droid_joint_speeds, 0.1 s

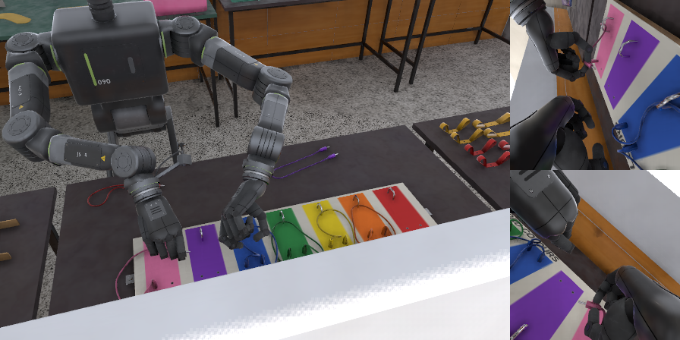R joints 85 -1 -74 56 34 -57 51, 707 95 66, 23 9 -97, 94 22 24, 0, tips 18 34 106, 19 56 108, 7 44 67, -10 41 59, -21 40 54. L joints 81 40 -66 68 87 -41 -76, 739 246 85, 69 15 -71, -21 98 -1, 13, tips 18 -27 106, 18 -67 108, 7 -43 74, -10 -40 66, -21 -40 60. Torso joints 190. Base. Camera 1254 126 748, -74 19 -65, 26 97 -1

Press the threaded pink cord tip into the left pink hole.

[0.33, -0.09, -0.63, -0.18, 0.22, 0.24, -0.28, 1.00, 0.000, 0.000, 0.000, 0.000, 0.000, 0.000, 0.000, 0.000, 0.000, 0.000, 0.000, 0.000, 0.000, 0.000, 0.000, 0.00, 0.00, 0.00, 0.00, 0.00, 0.00, 0.00, 0.86, 0.000, 0.000, 0.000, 0.000, 0.000, 0.000, 0.000, 0.000, 0.000, 0.000, 0.000, 0.000, 0.000, 0.000, 0.000, -0.001, 0.000, 0.000, 0.00]
